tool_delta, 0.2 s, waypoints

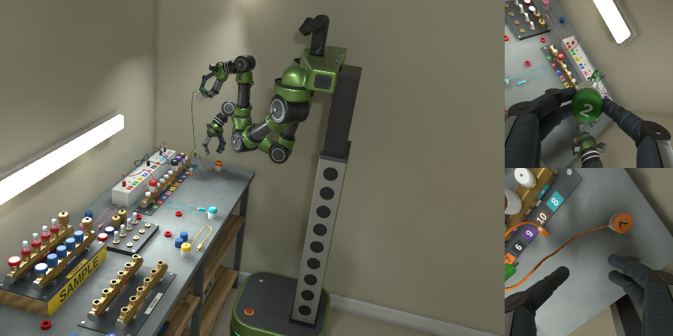R -100 976 2301, 0 100 0, 81 0 59, 49, tips 0 -34 145, 12 32 147, -12 33 147. L -156 611 2127, -60 80 -6, -55 -35 76, 27, tips 0 22 144, 12 -23 145, -12 -23 146. Base. Camera 1119, 4 41 91, 99 -10 0

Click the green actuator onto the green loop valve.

R500500500500500500501t500500500i500500500m500500500 L499459513514517490485t500465482i500532484m500532485 B500500500
